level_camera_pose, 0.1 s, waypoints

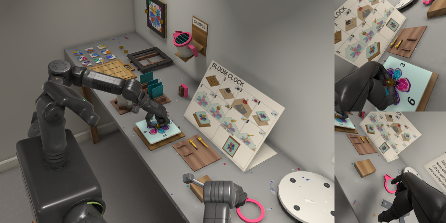R 173 846 575, 0 100 0, 56 0 83, 61, tips 15 -5 125, 15 99 125, 6 43 74, -10 41 65, -21 39 59. L -45 945 1063, 0 100 0, -100 0 -2, 9, tips 17 -30 106, 18 -63 108, 6 -44 72, -10 -41 64, -21 -39 58. Base. Camera 979, 0 63 78, 100 0 0
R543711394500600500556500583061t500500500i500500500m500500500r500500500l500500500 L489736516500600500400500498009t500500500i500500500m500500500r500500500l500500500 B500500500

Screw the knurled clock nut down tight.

R543711394499600500556500583061t500499500i500500499r500500498 L489736516500600500401500513000t503477488i505521487m500500497r500500497l501499498 B500501500
